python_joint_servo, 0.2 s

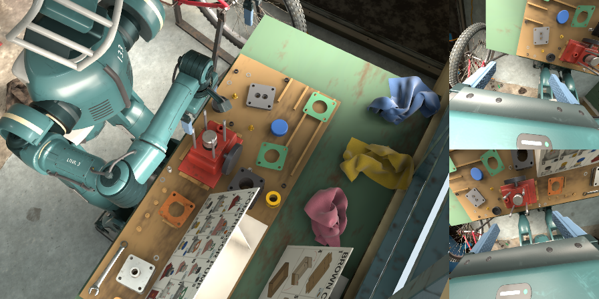R joints 112 6 -82 94 -67 98 -89, 348 55 345, 0 0 -100, 0 -100 0, 110. L joints 9 116 8 112 120 -96 23, 329 407 352, 0 0 -100, 0 -100 0, 110. Torso joints 386. Base. Camera 751 -527 1696, -20 35 -91, 87 48 -1
right.servo_j([1.960, 0.104, -1.427, 1.638, -1.168, 1.717, -1.550])
right.gripper.move(0.110)
left.servo_j([0.162, 2.023, 0.133, 1.949, 2.101, -1.669, 0.400])
left.gripper.move(0.110)
torso.move(0.386)
base.move(0.000, 0.000, 0.000)

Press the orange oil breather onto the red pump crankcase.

left.servo_j([0.168, 2.020, 0.129, 1.949, 2.099, -1.672, 0.399])
